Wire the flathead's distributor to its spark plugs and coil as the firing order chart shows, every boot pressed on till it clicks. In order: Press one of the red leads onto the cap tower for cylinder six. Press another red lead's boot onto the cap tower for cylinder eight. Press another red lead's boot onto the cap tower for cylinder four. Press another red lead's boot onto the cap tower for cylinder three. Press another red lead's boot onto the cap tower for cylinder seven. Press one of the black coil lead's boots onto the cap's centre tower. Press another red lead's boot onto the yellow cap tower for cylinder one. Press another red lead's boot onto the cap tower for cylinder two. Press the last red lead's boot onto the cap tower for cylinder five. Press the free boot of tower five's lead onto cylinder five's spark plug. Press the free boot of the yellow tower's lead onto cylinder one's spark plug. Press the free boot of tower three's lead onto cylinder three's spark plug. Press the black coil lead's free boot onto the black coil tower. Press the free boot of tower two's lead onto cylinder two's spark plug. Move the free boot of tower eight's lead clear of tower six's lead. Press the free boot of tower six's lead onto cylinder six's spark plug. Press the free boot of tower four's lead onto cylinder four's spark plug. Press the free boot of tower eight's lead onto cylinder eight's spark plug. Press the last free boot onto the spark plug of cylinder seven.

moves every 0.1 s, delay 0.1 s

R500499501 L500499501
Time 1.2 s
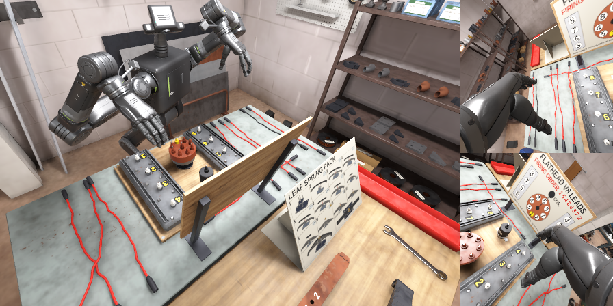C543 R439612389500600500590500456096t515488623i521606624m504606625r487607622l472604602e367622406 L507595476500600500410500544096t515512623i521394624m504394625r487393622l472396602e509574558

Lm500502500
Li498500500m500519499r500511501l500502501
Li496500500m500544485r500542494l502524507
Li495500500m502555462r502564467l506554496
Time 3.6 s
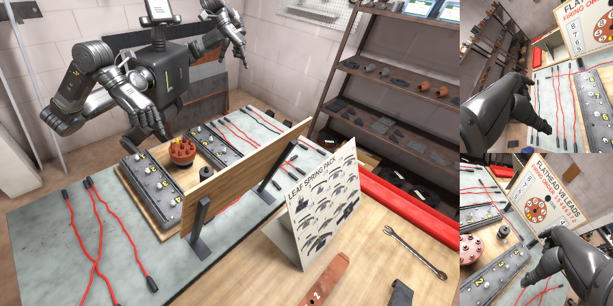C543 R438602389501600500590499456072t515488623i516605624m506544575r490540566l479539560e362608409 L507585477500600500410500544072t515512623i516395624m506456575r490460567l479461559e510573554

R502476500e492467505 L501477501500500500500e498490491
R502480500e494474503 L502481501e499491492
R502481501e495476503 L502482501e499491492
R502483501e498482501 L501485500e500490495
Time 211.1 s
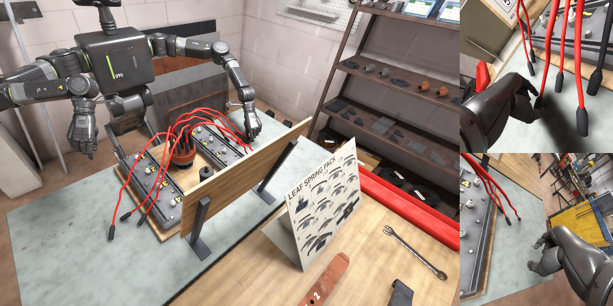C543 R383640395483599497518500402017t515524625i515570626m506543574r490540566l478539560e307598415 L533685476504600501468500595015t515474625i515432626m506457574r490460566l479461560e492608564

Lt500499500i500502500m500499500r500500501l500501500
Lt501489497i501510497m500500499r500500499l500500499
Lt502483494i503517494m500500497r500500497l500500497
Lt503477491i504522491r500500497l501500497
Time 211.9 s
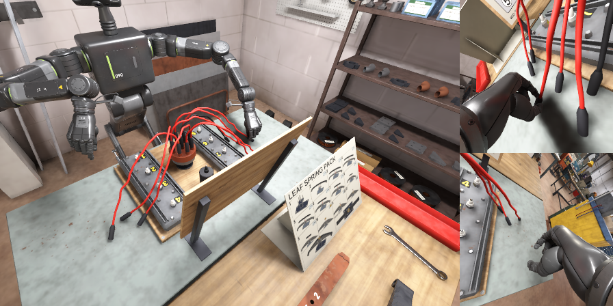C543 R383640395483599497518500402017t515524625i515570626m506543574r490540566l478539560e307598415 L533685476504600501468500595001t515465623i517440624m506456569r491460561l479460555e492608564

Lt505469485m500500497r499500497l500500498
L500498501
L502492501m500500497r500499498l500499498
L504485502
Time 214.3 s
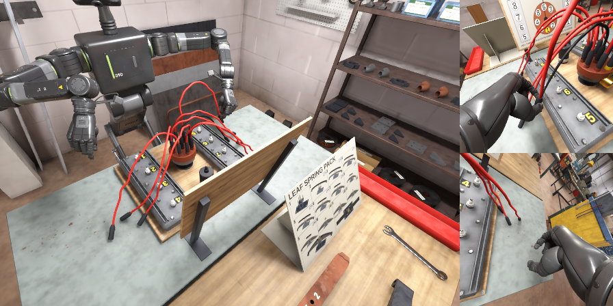C543 R383640395483599497518500402017t515524625i515570626m506543574r490540566l478539560e307598415 L490654479462587468443505582002t515465623i517440624m506455563r490457555l478458551e488599592

L449491498492493515500e498500508
L455498498493494514500t507469485i505530485e498504504
L467507498494495510500e500507502
L479513499496497507500e500511499
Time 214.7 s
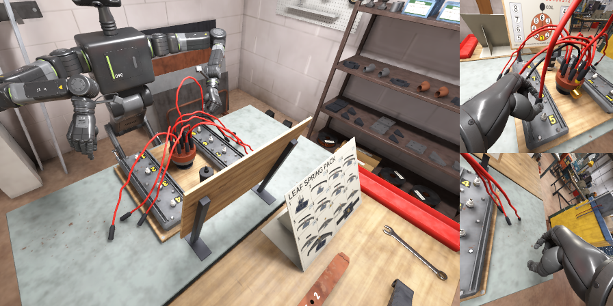C543 R383640395483599497518500402017t515524625i515570626m506543574r490540566l478539560e307598415 L471653478451575456436503577002t518465623i516441624m506455563r490457555l478458551e487601595

L489512499e501508498
L495505499
Lt501469485
hold
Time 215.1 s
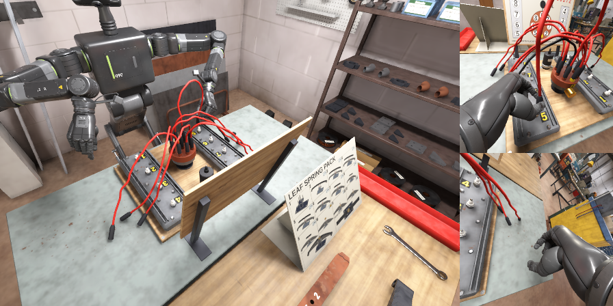C543 R383640395483599497518500402017t515524625i515570626m506543574r490540566l478539560e307598415 L468656478448572454435502576001t521465623i516440624m506455563r490457555l478458551e488603594

hold
Lt499470485i506530484
hold
hold
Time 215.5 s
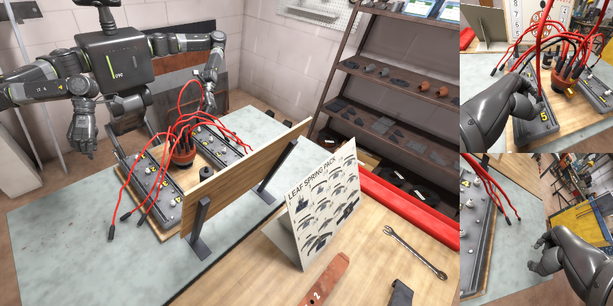C543 R383640395483599497518500402017t515524625i515570626m506543574r490540566l478539560e307598415 L468656478449572454435502576001t520465623i516440624m506455563r490457555l478458551e488603594

hold
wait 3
Lt498470485
hold
L499500501
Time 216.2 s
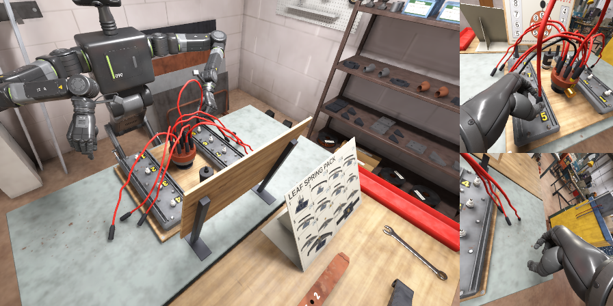C543 R383640395483599497518500402017t515524625i515570626m506543574r490540566l478539560e307598415 L468656478449572454435502576001t518465623i516440624m506455563r490457555l478458551e488603594

L499504501
L499509500500500499500
L500511500500500498500
L500510501
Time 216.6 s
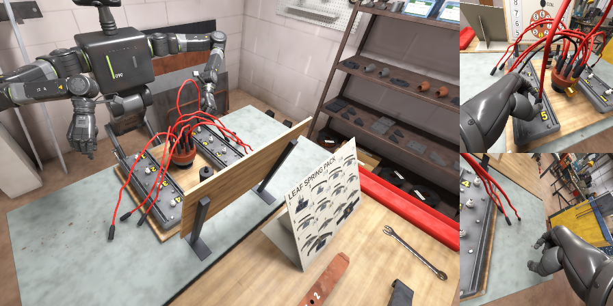C543 R383640395483599497518500402017t515524625i515570626m506543574r490540566l478539560e307598415 L468659478449573454435503576001t514464623i516440624m506455563r490457555l478458551e488605593

L499509501
L498509502t506470486i506531484
L499510502
L500511501
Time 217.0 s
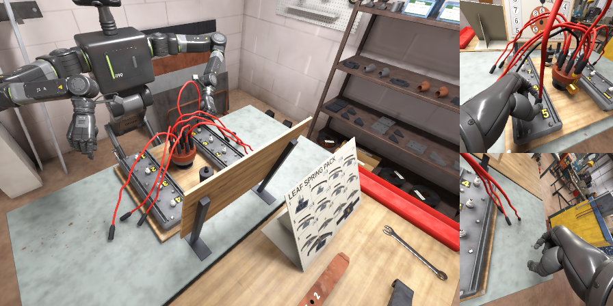C543 R383640395483599497518500402017t515524625i515570626m506543574r490540566l478539560e307598415 L468662478450573454435503576002t514465623i516440624m506455563r490457555l478458551e488607593

hold
L499506501
hold
hold
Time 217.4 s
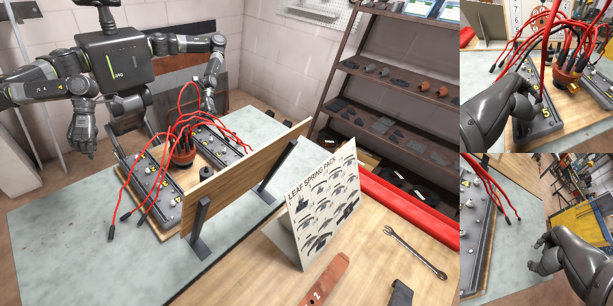C543 R383640395483599497518500402017t515524625i515570626m506543574r490540566l478539560e307598415 L468664478450573453435504576002t516465623i516440624m506455563r490457555l478458551e488607593

hold
L499506502
L498508502
L498512502
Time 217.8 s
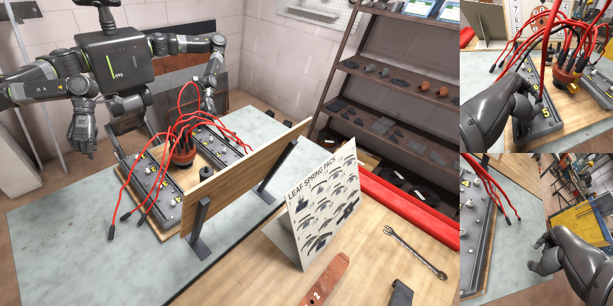C543 R382640395483599497518500402017t515524625i515570626m506543574r490540566l478539560e307598415 L468664478450573453435504576002t516465623i516440624m506455563r490457555l478458551e488608593

L498515502
L499514502
Lt503469485i506530484
hold
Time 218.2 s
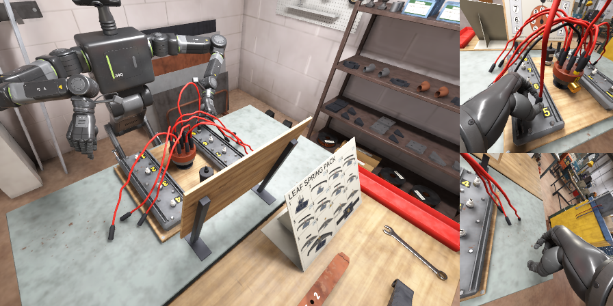C543 R382640395483599497518500402017t515524625i515570626m506543574r490540566l478539560e307598415 L468665478450573453435505576001t517465623i516440624m506455563r490457555l478458551e488608593

L498510502
L498504501
L498499500
L499497500
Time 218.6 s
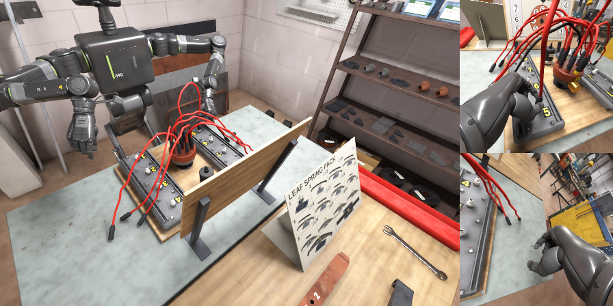C543 R383640395483599497518500402017t515524625i515570626m506543574r490540566l478539560e307598415 L468665478450573454435504576002t517465623i516440624m506455563r490457555l478458551e488608593

L499497501
L498497501
hold
hold
L499499501499500500500t502483494i503516494
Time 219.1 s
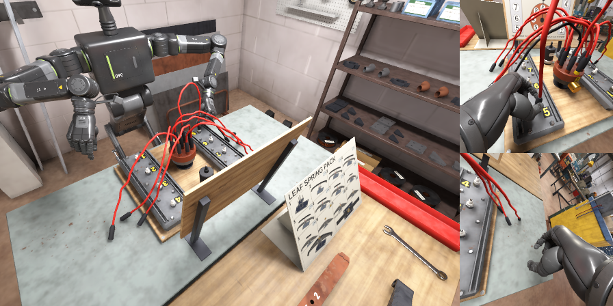C543 R383640395483599497518500402017t515524625i515570626m506543574r490540566l478539560e307598415 L468665478450573454435503576002t516465623i516440624m506455563r490457555l478458551e488608593

Lt501500500i500501500
L499500501t500501500i500499500
Lt500501500i500499500
Lt500502500i500499500
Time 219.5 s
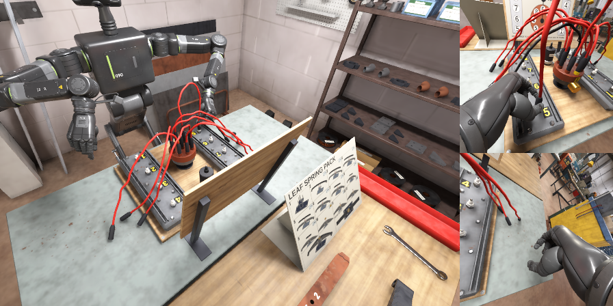C543 R383640395483599497518500402017t515524625i515570626m506543574r490540566l478539560e307598415 L468665478450573453435504576005t516467623i516438625m506455563r490457555l478458551e488608593

Lt500502500i500498500
Lt500503500
hold
Lt500504500i500499500m500501504r500501502l500501501
Lt499504501m500500506r500502506l500502505
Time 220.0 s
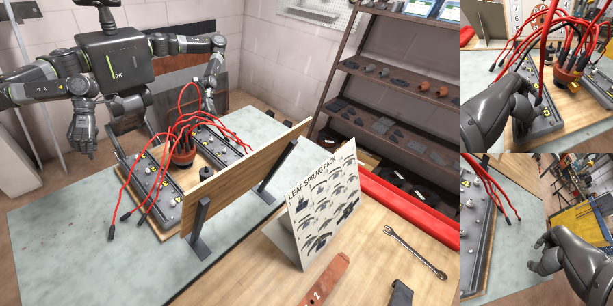C543 R383640395483599497518500402017t515524625i515570626m506543574r490540566l478539560e307598415 L468665478450573454435504576009t516470623i516436625m506455563r490457556l478458551e488608593

Li499498501m500500506r500502504l500501504
L500497501m500500507r500503504l501501506
L505490506r500502504
L513483511501499500500t500502500i500498500m500501504l501501504
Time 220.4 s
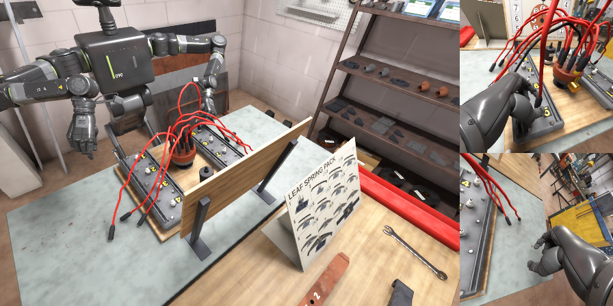C543 R383640395483599497518500402017t515524625i515570626m506543574r490540566l478539560e307598415 L468664478450573454435503576014t515473624i515433626m507456571r490460561l478460556e487607594

L525484516504497497500m500500502l500500502
L534490519508495494500i500498500r500500502e495485514
L540499519511493492500l500500501e497487509
L542505517513492490500r500499501e498494503
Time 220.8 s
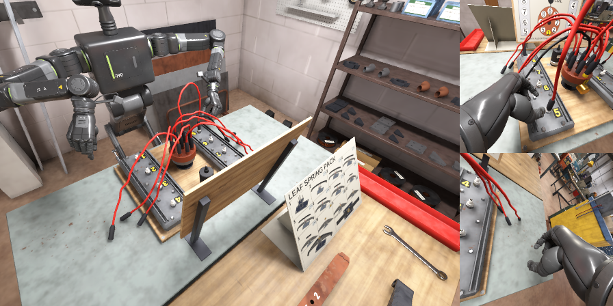C543 R383640395483599497518500402017t515524625i515570626m506543574r490540566l478539560e307598415 L480659485456579457431501572016t515475624i515431626m507456574r490461565l478461559e485601600

L543510516515491489500r500499501e501497499
L544510516515491489500
L544510515514491489500
L543509515514491490500
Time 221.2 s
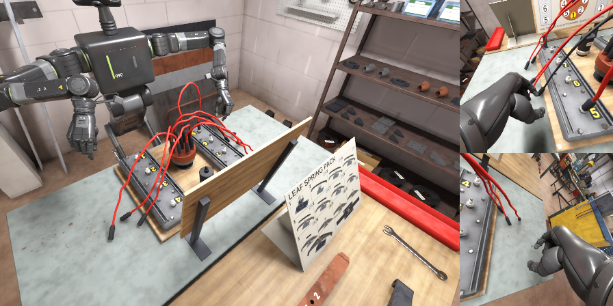C543 R383640395483599497518500402017t515524625i515570626m506543574r490540566l478539560e307598415 L499664493473592470422498563016t515475624i515431626m507456574r490460566l478461560e486600599

L541511513515490489500
L536512510514490489500
L523517500514491489500
L510521490513492490500e511497459
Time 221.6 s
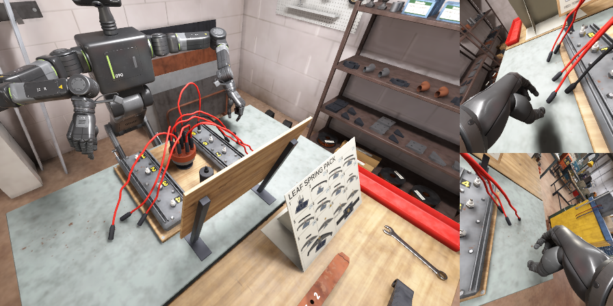C543 R383640395483599497518500402017t515524625i515570626m506543574r490540566l478539560e307598415 L516670498490599487414498551016t515475624i515431626m507456574r490460566l478461560e489600591

L499520484509494493500e509498460
L494515485505497495500e505503472
L494509492
L496503497501499499500
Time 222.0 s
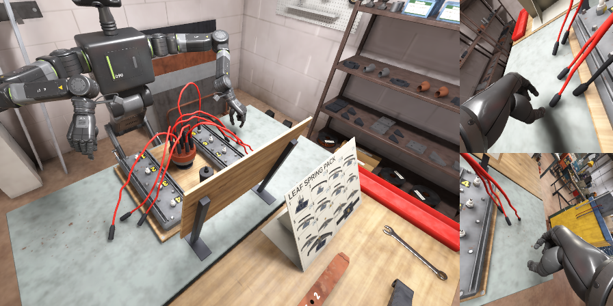C543 R383640395483599497518500402017t515524625i515570626m506543574r490540566l478539560e307597415 L516678493500600498411500545016t515475624i515431626m507456574r490460566l478461560e491600579

L498501500
hold
hold
L499499500
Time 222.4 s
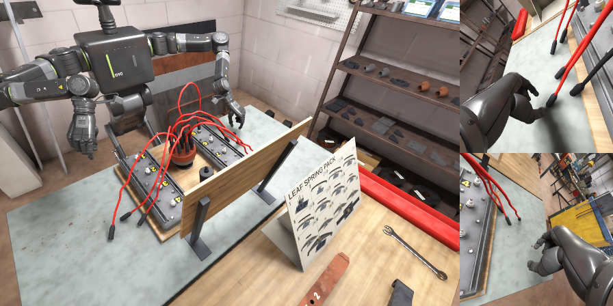C543 R383640395483599497518500402017t515524625i515570626m506543574r490540566l478539560e307598415 L516678492500600499410500545016t515475624i515431626m507456574r490460566l478461560e491600578

hold
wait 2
L499500499498504501500
L499502496496508502500
L498504494495511503500
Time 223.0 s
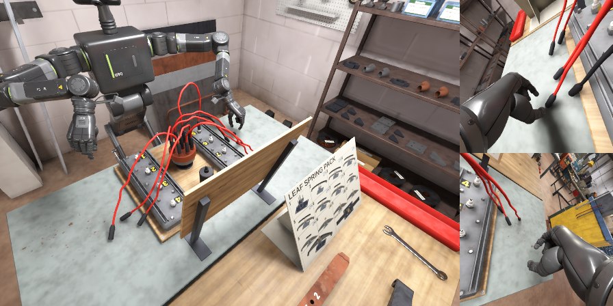C543 R383640395483599497518500402017t515524625i515570626m506543574r490540566l478539560e307598415 L515679491498600496413500549016t515475624i515431626m507456574r490460566l478461560e491601579

L497506493494512504500
L496507492495510504500
L495507491496507502500
L493507491498504501500
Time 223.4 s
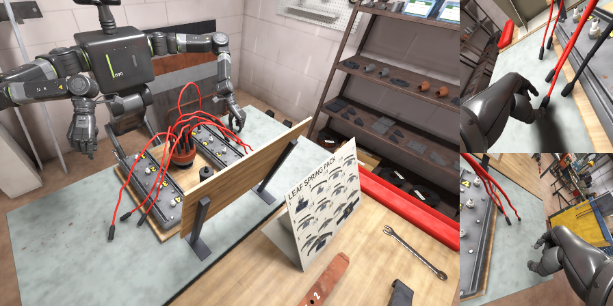C543 R383640395483599497518500402017t515524625i515570626m506543574r490540566l478539560e307598415 L514682487493599491421500561016t515475624i515431626m507456574r490460566l478461560e491602579

L493507492
L495503495
hold
R499499501
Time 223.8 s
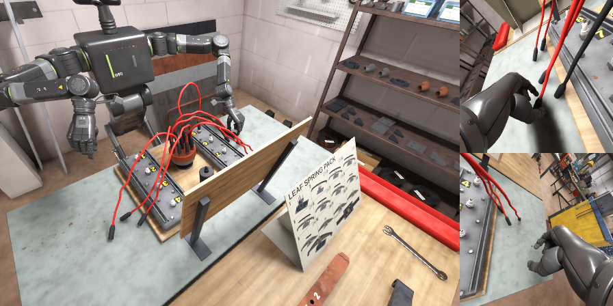C543 R383640395483599497518500402017t515524625i515570626m506543574r490540566l478539560e307598415 L512684485492599490422500562016t515475624i515431626m507456574r490460566l478461560e491604577

L499499501t500498500i500504500
Lt500497499i500504499
Lt501485497i502516496m500500498r500500498l500500498
Lt500497500i500502500m499500500r500500501l501500500
Lt500492498i501509498m500500499r500500499l500500499
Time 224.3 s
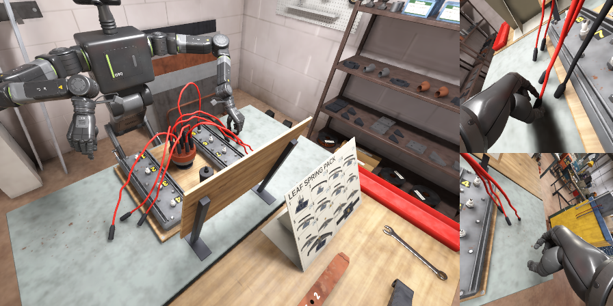C543 R383640395483599497518500402017t515524625i515570626m506543574r490540566l478539560e307598415 L512684485492599490422500562005t516468623i516440624m507456573r490460565l478461559e491604577

Lt502483494i503518493m500500497r500499498l500499498
Lt503474489i505527487r500500497l501500497
Lt503471487i505528485m500500497r500500497l501499497
Lm500500497r500500497
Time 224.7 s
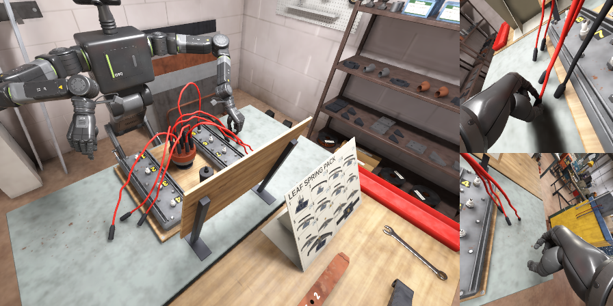C543 R383640395483599497518500402017t515524625i515570626m506543574r490540566l478539560e307598415 L512684485492599490422500562003t516467623i516441624m506456570r490460563l479460557e491604577

Lt504469485i506530484m500500497r500500497l500500498
Lm500500497r500500497l500500498
Lm500500497l500500498
L500498501m500500497r500499497l500499498
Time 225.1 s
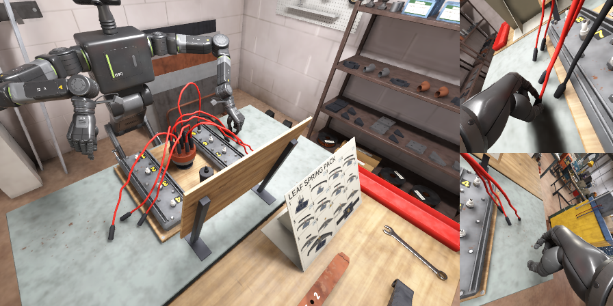C543 R383640395483599497518500402017t515524625i515570626m506543574r490540566l478539560e307598415 L512684485492599490422500562002t516466623i516441624m507456567r490460560l479460554e491604577

L501492503
L503486506m500499498l500499498
L504483507m500499498r499499499
L504485506
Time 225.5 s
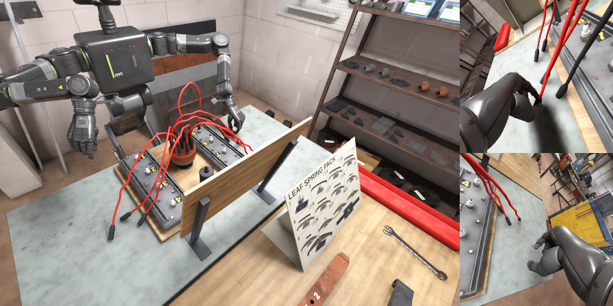C543 R383640395483599497518500402017t515524625i515570626m506543574r490540566l478539560e307598415 L513681486492599490422500562002t516466623i516441624m507456564r490459557l478459552e491602580

L502489503e500493503
L501494502r500499499
hold
hold
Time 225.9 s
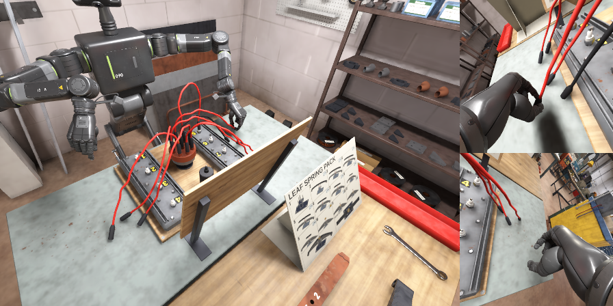C543 R383640395483599497518500402017t515524625i515570626m506543574r490540566l478539560e307599415 L514678488492599490422500562003t516466623i516441624m507455563r490458556l478459551e491600581

hold
hold
R498499499499496500500 L497491500499500500500
R496499496499491500500 L494481498498499501500
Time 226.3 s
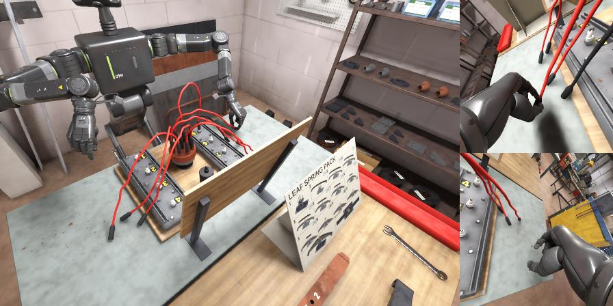C543 R383640395483598496520500402017t515524625i515570626m506543574r490540566l478539560e307599415 L514677488492599490422500562003t516466623i516441624m507455563r490458556l478459551e491600582

R494499493500486500500 L491466496497498501500
R493499492500483500500 L487453495497498502500
R493499491500481499500 L485445494496498502500e497484507
R493499491500481499500 L485444494496498502500e497482506
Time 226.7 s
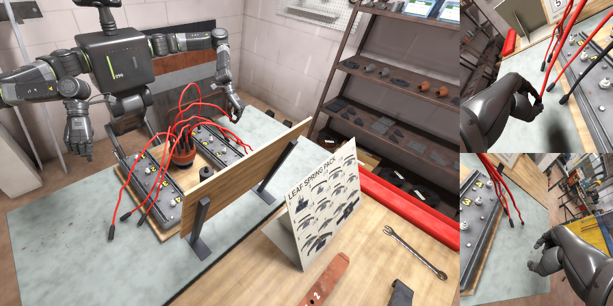C543 R381640391484598493542500409017t515524625i515570626m506543574r490540566l478539560e299599417 L510660485490598485420501560003t516466623i516441624m507455563r490458556l478459551e490596585

R493499490500481499500 L485442493496498502500e497482505
R493500491500481500500 L485445494496498503500e497484504
R493499491500481500500 L485444493496498503500
R493498491500481499500 L485443493496497503500
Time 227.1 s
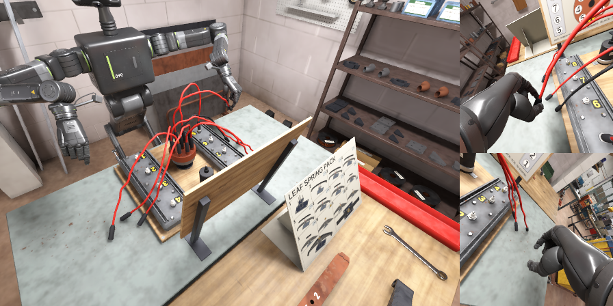C543 R378640387487598489565500424017t515524625i515570626m506543574r490540566l478539560e290600420 L504636482488597478418502557003t516466623i516441624m507455563r490458556l478459551e489588587

R493499491500481499500 L484443494496497503500
R494499491500481500500 L483443494495498502500
R494499491500481500500 L478446496495498502500e496480497
R494499491500482500500 L473450499495498503500
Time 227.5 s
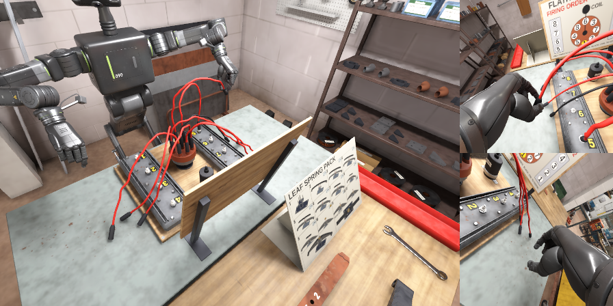C543 R376640383490599486583500445017t515524625i515570626m506543574r490540566l478539560e285601423 L496613479486595471416504554003t516466623i516441624m507455563r490458556l478459551e488582585

R494499493499486499500 L465455504495498503500
R496499496499490499500 L459461507496497503500
R498499498 L452471509496497503500
R500498500500498500500 L448480508495498503500
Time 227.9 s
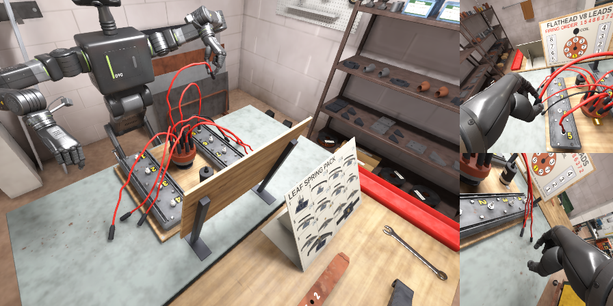C543 R374640380494598484591499458017t515524625i515570626m506543574r490540566l478539560e283601424 L479597481483592464413504550003t516466623i516441624m507455563r490458556l478459551e486575585

R500499501 L445493502495498503500e495483493
L445504496495497503500
L447515489495497503500
L451523484495498503500
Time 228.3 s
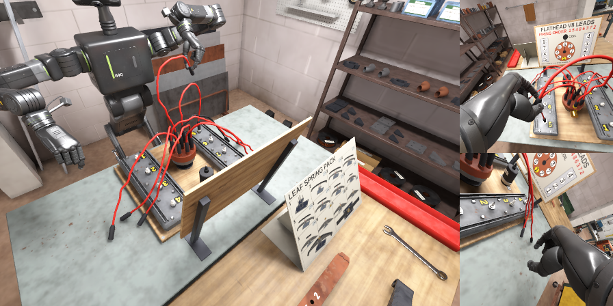C543 R374640380494598484591499459017t515524625i515570626m506543574r490540566l478539560e283601424 L457597479482588456411504546003t516466623i516441624m507455563r490458556l478459551e484568579

L454528481496498503500
L455530481496498503500e493485450
L456531479496498503500e489487444
L457532478495498503500e485492438
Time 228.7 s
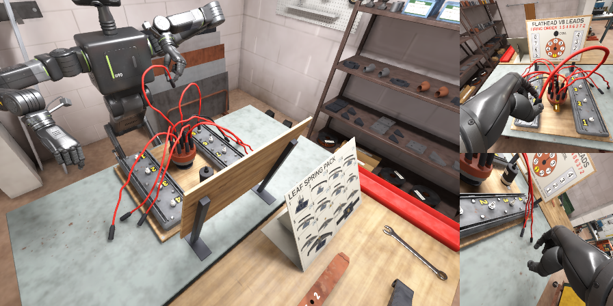C543 R374640380493598484591499459017t515524625i515570626m506543574r490540566l478539560e283601424 L438610471480585451410504543003t516466623i516441624m507455563r490458556l478459551e482562559

L461533475495497503500
L465531473495497503500
L471531471496498503500
L475531470496498502500
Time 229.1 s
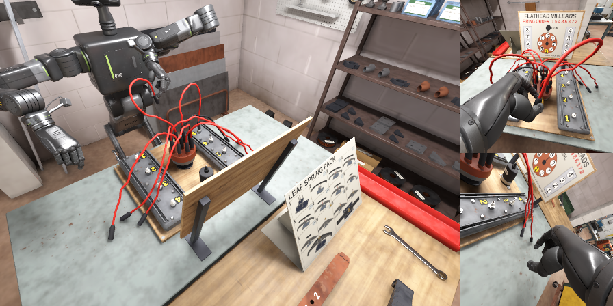C543 R374640380494598484591499458017t515524625i515570626m506543574r490540566l478539560e283601424 L423623458479581445408503539003t516466623i516441624m507455563r490458556l478459551e475565532

L479531469496498502500e485534451
L481530467495498502500e489551455
L482531466495498503500e491564461
L482530466495498503500e488569467
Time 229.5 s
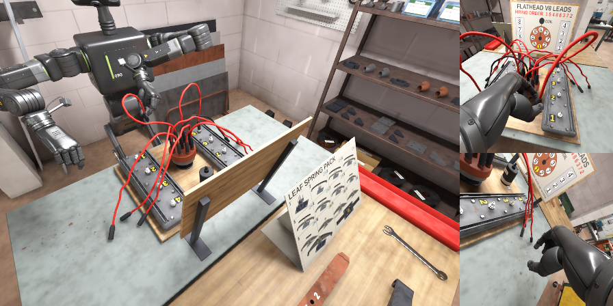C543 R374640380493598484591499459017t515524625i515570626m506543574r490540566l478539560e283601424 L414636444478577440407503537003t516466623i516442624m507455563r490458556l478459551e470584514

Re499498501 L482531466496498502500e483569472
L483529467496498502500e480564479
L486526472496498501500e480556486
L490524478497499501500e483543491
